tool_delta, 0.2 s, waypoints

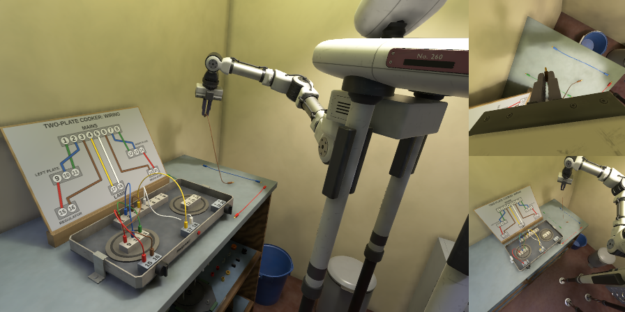R -107 249 1182, -12 97 21, 98 8 20, 7. Base. Camera 539, 3 35 94, 100 -9 0

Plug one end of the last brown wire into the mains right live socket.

R480506458494489510493 B500500500
